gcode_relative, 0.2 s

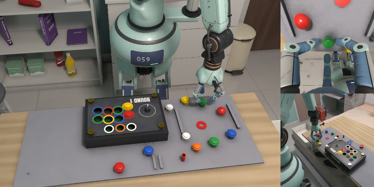R 324 201 836, 0 0 -100, -44 -90 0, 44, tips 0 -30 147, 26 15 147, -26 15 147. Base. Camera 1059 -87 1583, -71 4 -70, 5 100 1

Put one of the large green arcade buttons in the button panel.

G91 G1 X0.2 Y-0.5 Z-0.5 A-0.2 B0.1 C0.1 S44.0
